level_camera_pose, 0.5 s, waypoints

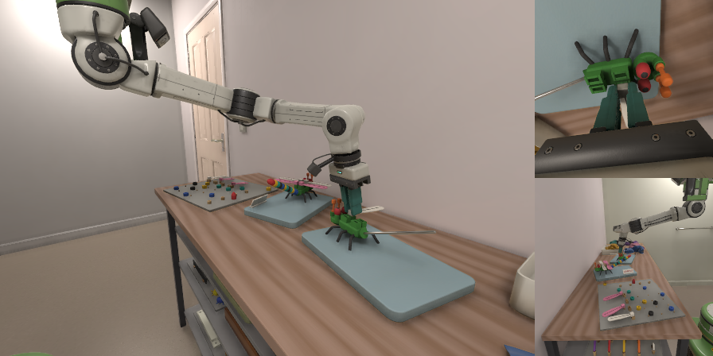R 221 226 601, 20 98 6, -37 2 93, 15. Base. Camera 325, 0 23 97, 100 1 0
R555557400520598506463502593015 B500500500

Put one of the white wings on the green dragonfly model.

R555557400520598506463502593030
